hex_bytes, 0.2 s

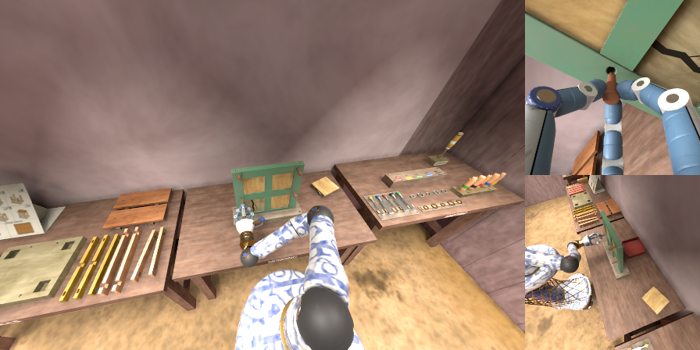R -99 726 540, -18 -2 98, -1 100 2, 9, tips 0 -14 145, 10 7 145, -9 6 144. Base. Head -10 43. Camera 937, 0 68 73, 100 0 0

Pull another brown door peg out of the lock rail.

800800800800800800E048007F380D80D8068137F3806813800800800800800
